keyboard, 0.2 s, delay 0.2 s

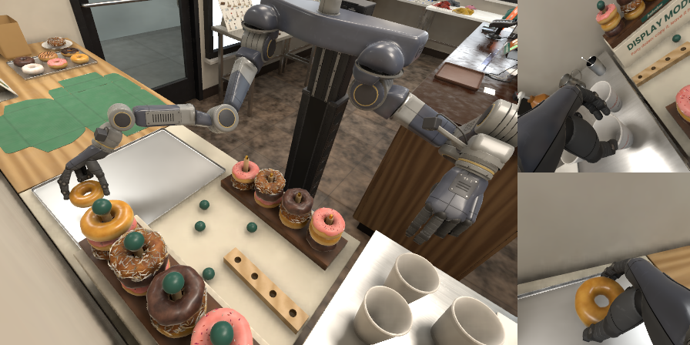R -433 615 525, 10 87 -49, -98 0 -20, 84, tips 15 -3 125, 24 95 126, 6 96 125, -10 40 60, -21 40 54. L 371 431 332, 0 100 0, 65 0 76, 39, tips 15 -20 125, 24 -74 125, 6 -74 125, -10 -40 66, -21 -39 59. Base. Camera 689, 6 68 73, 100 -9 0

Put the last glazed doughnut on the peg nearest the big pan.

R> d43 r14 w13 x16
